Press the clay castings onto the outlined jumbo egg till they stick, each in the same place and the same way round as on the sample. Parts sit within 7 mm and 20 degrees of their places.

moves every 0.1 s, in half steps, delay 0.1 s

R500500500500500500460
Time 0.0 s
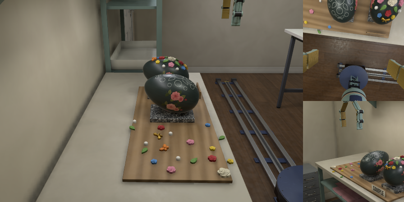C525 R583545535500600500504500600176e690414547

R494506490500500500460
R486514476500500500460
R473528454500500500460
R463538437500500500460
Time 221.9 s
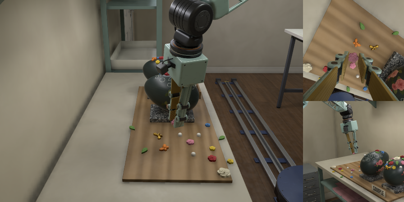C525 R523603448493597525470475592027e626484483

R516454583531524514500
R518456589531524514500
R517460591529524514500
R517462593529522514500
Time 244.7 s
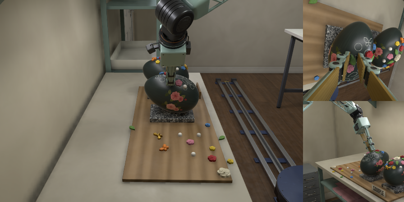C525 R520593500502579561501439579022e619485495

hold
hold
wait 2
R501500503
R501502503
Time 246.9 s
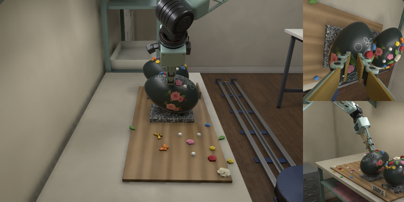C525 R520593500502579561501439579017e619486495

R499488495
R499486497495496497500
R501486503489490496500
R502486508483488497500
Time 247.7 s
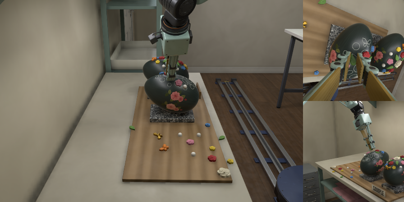C525 R520588502499587550489450586017e623473503

R500500504492496498500
hold
hold
hold
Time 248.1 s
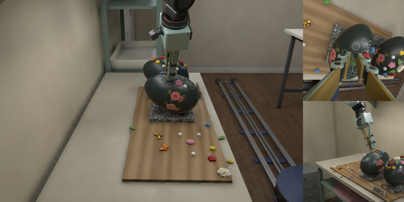C525 R520588503499589545486455588017e624472505

R501504503
R501508505500498500500
R500510507
R499508506
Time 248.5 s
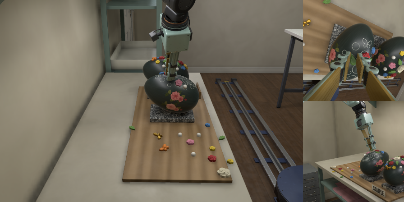C525 R520590504499589545485455588017e624472505

R498508503
R501508503
hold
R500502500
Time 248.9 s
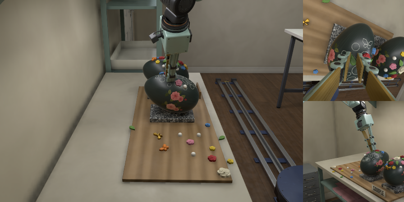C525 R520591504498589545485455588017e624472506

hold
hold
hold
hold
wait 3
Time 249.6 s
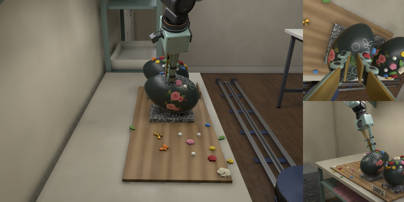C525 R520591504499589545485455588017e623472506

hold
hold
R500500500500500500510
hold
hold
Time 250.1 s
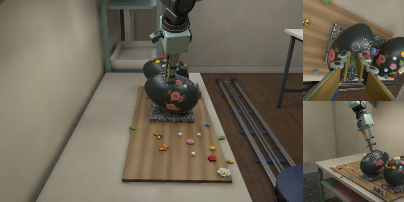C525 R520591504499589545485455588018e623472506

R500498500
hold
R500498500500500500492
hold
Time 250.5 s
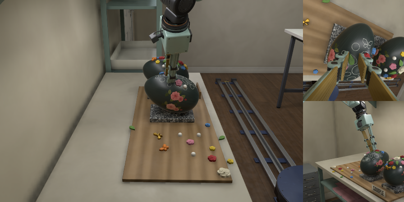C525 R520591504499589545485455588028e624472506

hold
hold
hold
hold
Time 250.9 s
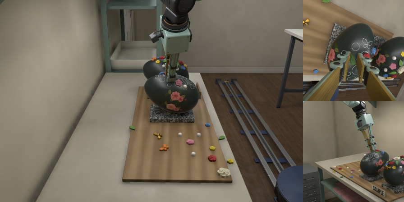C525 R520591504499589545485455588020e624472506

hold
hold
hold
R500498500
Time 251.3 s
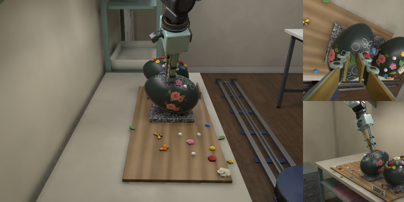C525 R520591504499589545485455588020e624472506

hold
hold
hold
hold
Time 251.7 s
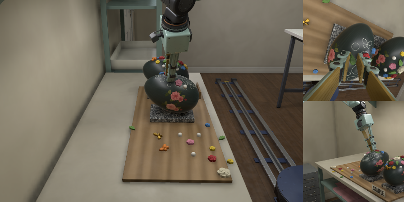C525 R520590504499589545485455588020e624472506

hold
hold
hold
R500498500
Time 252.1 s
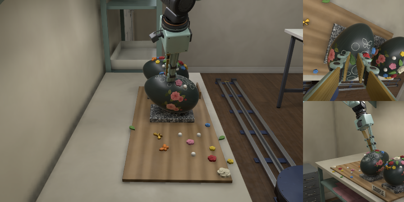C525 R520590504499589545485455588020e624472506

hold
hold
hold
hold
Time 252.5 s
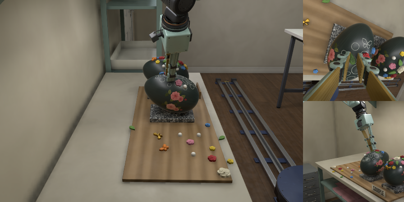C525 R520590504499589545485455588020e624472506

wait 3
R502502501
hold
R499502502
R499502502
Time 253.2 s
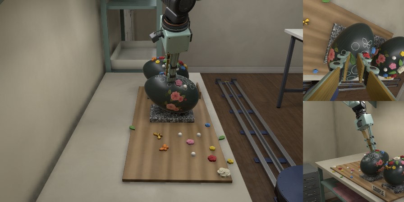C525 R520590504499589545485455588020e624472506

hold
hold
hold
hold
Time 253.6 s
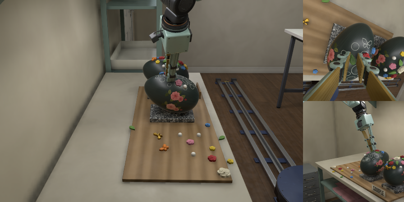C525 R520591505499589545485455588020e624472506

hold
R501498498
hold
R499496497
hold
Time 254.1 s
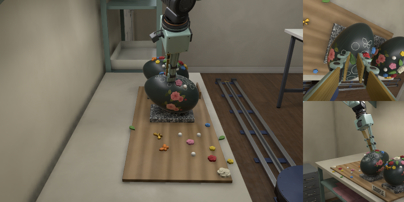C525 R520590504499589545485455588020e624472506

hold
R500500500500500500503
hold
hold
hold
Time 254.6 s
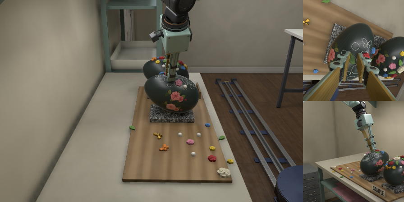C525 R520590504499589545485455588022e624472506

R501500498
hold
hold
hold
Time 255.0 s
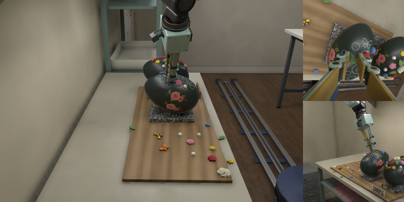C525 R520590504499589545485455588023e624472506

R500500500500500500497
R499500502
hold
R499500502
hold
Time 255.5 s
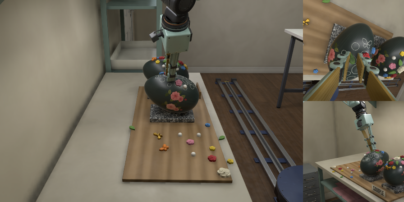C525 R520590504499589545485455588020e624472506

R499500502
R499502502
hold
R501504503
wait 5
R499502502
hold
R499500502
hold
hold
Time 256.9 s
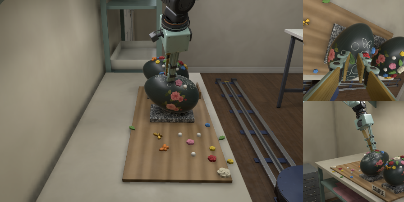C525 R520590504499589545485455588020e624472506

R500500500502500501503
hold
hold
hold
R501500498
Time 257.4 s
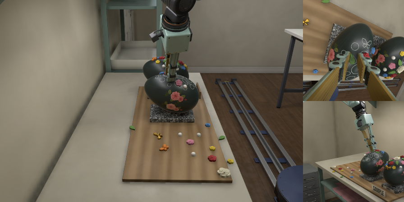C525 R520590504498589546485454588023e624472506

hold
hold
hold
R500486493
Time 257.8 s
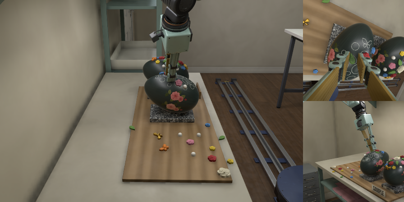C525 R520590504498589546485454588023e624472505

R500470479498500499503
R506464457496500500500
R512474440494500499500
R519500421491500499500
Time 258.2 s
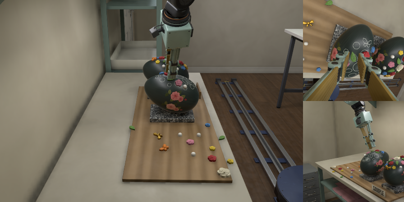C525 R521584496499590543485457589026e626470503

R522526411487500499500
R526542408482502499500
R525546413479502500500
R524550415478500499500
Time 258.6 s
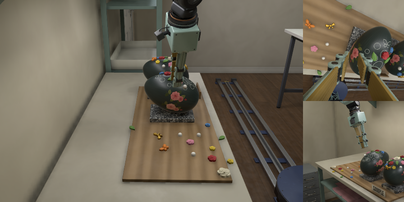C525 R525590479499594535485465593026e628472496

R523554416475500499500
R524560419473500498500
R525560422473500498500
R522564423475502499500
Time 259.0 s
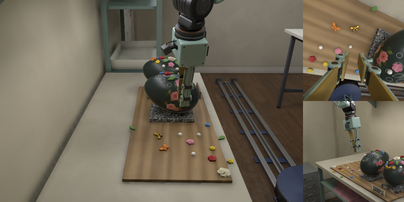C525 R531601461500598520485480597026e628473493

R523566425475502499500
R520570430477500500500
R518570441481500501500
R513566454486500501500
